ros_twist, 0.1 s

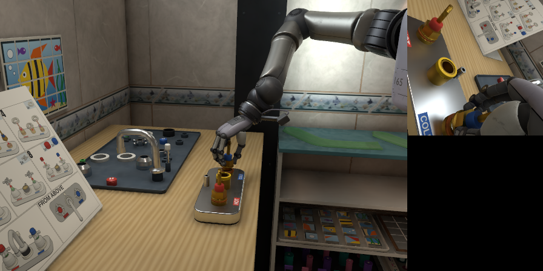R 454 -162 64, 9 2 -100, 96 26 10, 20, tips 13 23 104, 20 54 105, 5 56 105, -9 36 47. Base. Camera 622 707 396, -12 -95 -29, -99 12 1

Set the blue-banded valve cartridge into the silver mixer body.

twist: {linear: {x: -0.009, y: -0.005, z: -0.005}, angular: {x: 0.00, y: 0.00, z: 0.00}}
gripper: {position: 0.005}
thumb: {thumb_x: 0.000, thumb_y: 0.000, thumb_z: 0.000}
index: {index_x: 0.000, index_y: 0.000, index_z: 0.000}
middle: {middle_x: 0.000, middle_y: 0.000, middle_z: 0.000}
ring: {ring_x: 0.000, ring_y: 0.000, ring_z: 0.000}
cmd_vel: {linear: {x: 0.000, y: 0.000}, angular: {z: 0.00}}
